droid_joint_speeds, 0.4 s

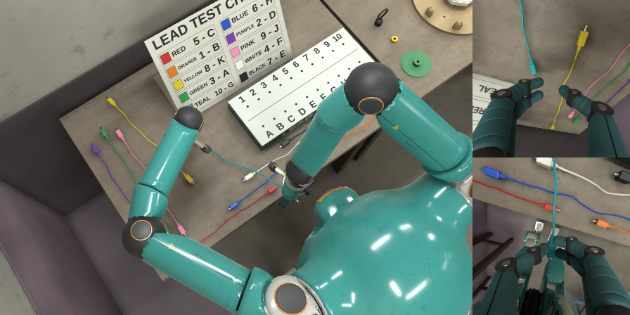R joints 152 12 -129 124 120 -19 173, 270 14 87, 0 0 -100, 34 -94 0, 5, tips 0 -11 143, 12 10 145, -12 13 146. L joints 92 53 -78 90 77 -77 -16, 572 173 96, 21 6 -98, -26 97 1, 23, tips 0 21 145, 12 -20 146, -12 -20 146. Torso joints 455. Base. Camera 99 318 1351, 26 -18 -95, -59 -81 0

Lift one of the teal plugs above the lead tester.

[0.00, 0.00, 0.00, 0.00, 0.00, 0.00, 0.00, 1.00, 0.000, 0.000, 0.000, 0.000, 0.000, 0.000, 0.000, 0.000, 0.000, -0.04, -0.32, -0.05, -0.17, -0.14, 0.01, 0.21, 0.79, 0.000, 0.000, 0.000, 0.000, 0.000, 0.000, 0.000, 0.000, 0.000, 0.000, 0.000, 0.000, 0.000]
